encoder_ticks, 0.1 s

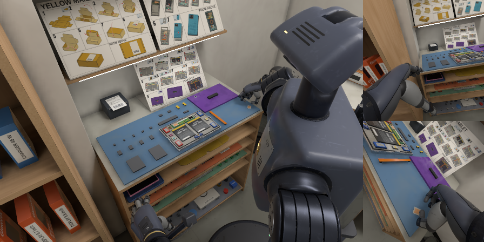R joints -47 19 74 107 75 -73 -40, 133 -612 33, 0 0 -100, 98 -22 0, 12, tips 17 28 107, 17 67 108, 6 44 74, -10 40 66, -22 39 59. L joints -4 33 5 134 71 -71 5, 391 144 145, -4 -56 -83, -84 46 -28, 96, tips 15 12 123, 21 -106 124, 4 -106 125, -13 -107 122, -28 -104 102. Torso joints 688. Camera 219 468 817, 20 -73 -66, -97 -23 -4
1517,2268,2893,3265,2901,1214,1588,12,17,28,107,17,67,108,6,44,74,-10,40,66,-22,39,59,1998,2418,2100,3572,2856,1238,2107,96,15,12,123,21,-106,124,4,-106,125,-13,-107,122,-28,-104,102,688

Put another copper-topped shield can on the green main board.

1512,2271,2901,3246,2913,1211,1564,12,17,28,107,17,66,108,6,44,74,-10,40,65,-21,39,59,1998,2419,2100,3572,2856,1238,2108,96,15,12,123,21,-106,124,4,-106,125,-13,-107,122,-28,-104,102,688
